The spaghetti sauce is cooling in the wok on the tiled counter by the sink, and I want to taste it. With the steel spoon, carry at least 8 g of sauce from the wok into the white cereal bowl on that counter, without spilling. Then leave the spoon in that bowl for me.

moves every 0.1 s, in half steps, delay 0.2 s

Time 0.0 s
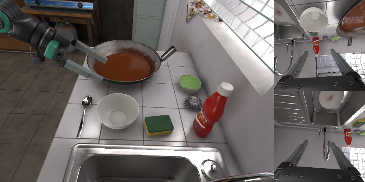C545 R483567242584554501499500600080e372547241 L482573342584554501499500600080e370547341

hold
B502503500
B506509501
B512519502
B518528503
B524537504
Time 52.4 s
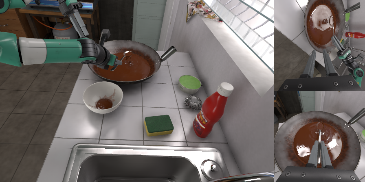C545 R488605399533562572591500458009e418545327 L449587418547579460569439461024e378550403

hold
hold
hold
hold
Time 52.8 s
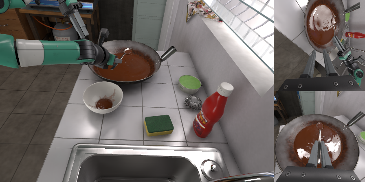C545 R488603399534559573591500458009e417546326 L449587418547579460569439461024e378550403

hold
hold
hold
hold
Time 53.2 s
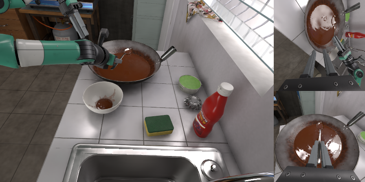C545 R488603399534559573591500458009e417546326 L449587418547579460569439461024e378550403

hold
hold
hold
R500500502
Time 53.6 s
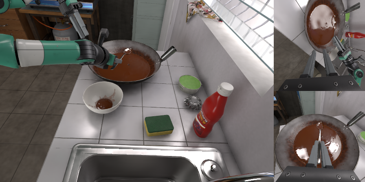C545 R488603399534559573591500458009e417546326 L449587418547579460569439461024e378550403

hold
hold
R500500500
R498500494
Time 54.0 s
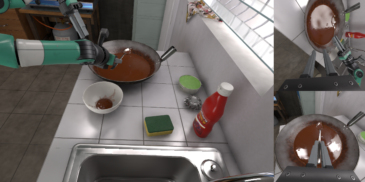C545 R488603399534559573591500458009e417546326 L449587418547579460569439461024e378550403

R494500478
R486502456
R477500420
R467500388
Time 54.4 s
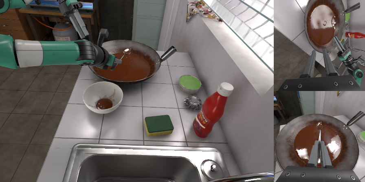C545 R487603396534559573591500458009e415547324 L449587418547579460569439461024e378550403

R459498360498500500500
R454498346496500502500
R452496337494500502500
R450496333494500504500
